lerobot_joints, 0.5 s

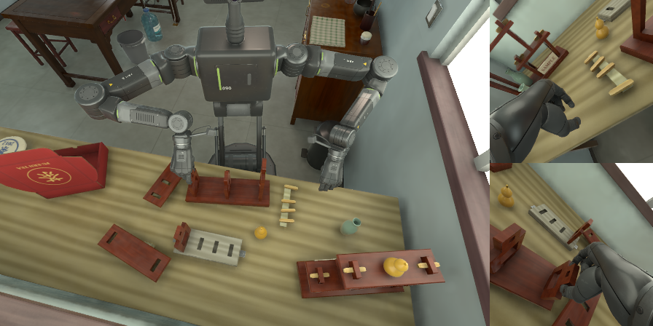R joints 92 55 -97 135 -133 83 -91, 401 -180 140, 0 0 -100, 100 -7 0, 24, tips 15 19 124, 15 72 125, 6 45 63, -10 42 56, -22 42 51. L joints 70 83 -86 121 57 -43 35, 415 337 73, 0 0 -100, -97 25 0, 11, tips 15 -28 124, 15 -65 125, 6 -43 74, -10 -40 66, -21 -39 60. Torso joints 288. Base. Camera 827 25 947, -51 0 -86, 2 100 -1
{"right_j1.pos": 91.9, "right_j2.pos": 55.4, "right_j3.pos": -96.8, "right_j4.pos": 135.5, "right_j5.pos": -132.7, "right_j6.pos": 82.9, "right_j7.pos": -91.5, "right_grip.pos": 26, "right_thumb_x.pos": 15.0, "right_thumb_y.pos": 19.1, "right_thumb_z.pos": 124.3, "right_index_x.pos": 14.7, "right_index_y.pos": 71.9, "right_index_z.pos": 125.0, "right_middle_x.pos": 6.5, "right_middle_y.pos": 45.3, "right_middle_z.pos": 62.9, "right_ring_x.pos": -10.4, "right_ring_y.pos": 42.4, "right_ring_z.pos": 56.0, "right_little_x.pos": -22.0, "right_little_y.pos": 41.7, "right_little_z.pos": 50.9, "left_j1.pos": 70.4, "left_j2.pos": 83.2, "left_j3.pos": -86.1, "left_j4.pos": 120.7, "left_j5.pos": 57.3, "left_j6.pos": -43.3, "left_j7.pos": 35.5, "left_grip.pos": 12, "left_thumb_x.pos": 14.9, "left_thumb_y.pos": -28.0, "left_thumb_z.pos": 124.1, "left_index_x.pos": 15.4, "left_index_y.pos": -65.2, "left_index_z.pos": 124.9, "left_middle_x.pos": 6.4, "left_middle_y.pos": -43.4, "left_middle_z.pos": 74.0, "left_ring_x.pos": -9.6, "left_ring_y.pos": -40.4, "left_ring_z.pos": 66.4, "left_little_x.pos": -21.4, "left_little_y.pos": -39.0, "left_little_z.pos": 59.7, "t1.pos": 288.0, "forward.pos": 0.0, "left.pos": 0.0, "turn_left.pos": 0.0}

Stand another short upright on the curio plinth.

{"right_j1.pos": 90.5, "right_j2.pos": 55.3, "right_j3.pos": -97.7, "right_j4.pos": 135.3, "right_j5.pos": -134.8, "right_j6.pos": 82.3, "right_j7.pos": -90.9, "right_grip.pos": 10, "right_thumb_x.pos": 15.8, "right_thumb_y.pos": 33.0, "right_thumb_z.pos": 121.7, "right_index_x.pos": 16.7, "right_index_y.pos": 57.8, "right_index_z.pos": 121.6, "right_middle_x.pos": 6.5, "right_middle_y.pos": 44.6, "right_middle_z.pos": 62.7, "right_ring_x.pos": -10.6, "right_ring_y.pos": 42.7, "right_ring_z.pos": 55.7, "right_little_x.pos": -21.3, "right_little_y.pos": 40.9, "right_little_z.pos": 51.5, "left_j1.pos": 70.4, "left_j2.pos": 83.1, "left_j3.pos": -86.1, "left_j4.pos": 120.7, "left_j5.pos": 57.3, "left_j6.pos": -43.4, "left_j7.pos": 35.5, "left_grip.pos": 12, "left_thumb_x.pos": 15.0, "left_thumb_y.pos": -27.8, "left_thumb_z.pos": 124.1, "left_index_x.pos": 15.3, "left_index_y.pos": -65.6, "left_index_z.pos": 125.0, "left_middle_x.pos": 6.4, "left_middle_y.pos": -43.3, "left_middle_z.pos": 73.8, "left_ring_x.pos": -9.6, "left_ring_y.pos": -40.4, "left_ring_z.pos": 66.6, "left_little_x.pos": -21.3, "left_little_y.pos": -38.9, "left_little_z.pos": 59.9, "t1.pos": 287.9, "forward.pos": 0.3, "left.pos": 0.0, "turn_left.pos": 0.0}
